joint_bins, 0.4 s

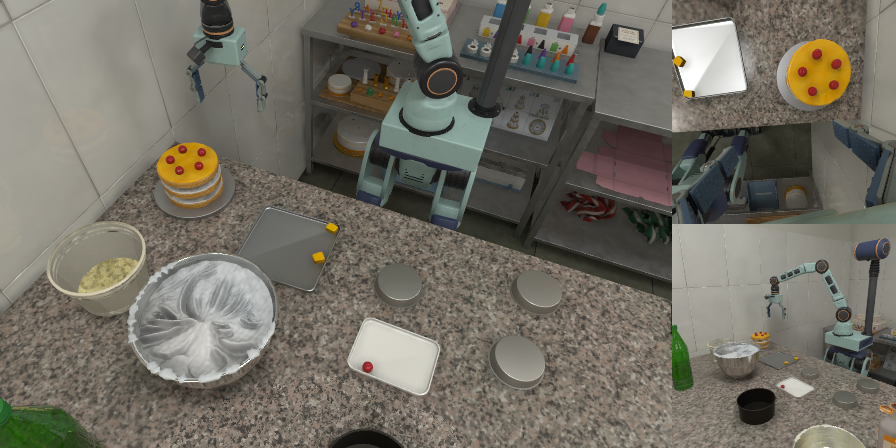R joints 63 22 9 88 -4 70 -64, 308 -421 1110, 0 0 -100, 18 -98 0, 138. Torso joints 383. Base. Camera 1096 137 1784, -61 -22 -76, -37 93 3

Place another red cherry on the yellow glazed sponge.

done
